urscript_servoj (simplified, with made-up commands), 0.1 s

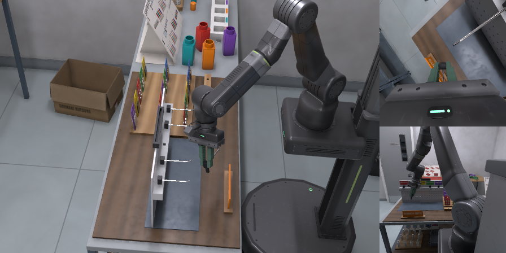R joints -40 41 82 23 51 -34, 467 355 176, -9 33 -94, 86 -46 -24, 17. Torso joints 502. Base. Camera 491 1485 1375, 3 -73 -68, -100 -7 4
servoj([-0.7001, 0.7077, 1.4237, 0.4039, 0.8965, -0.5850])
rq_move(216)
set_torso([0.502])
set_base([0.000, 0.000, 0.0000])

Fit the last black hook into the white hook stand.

servoj([-0.7129, 0.6589, 1.3985, 0.1603, 0.9053, -0.1340])
rq_move(235)
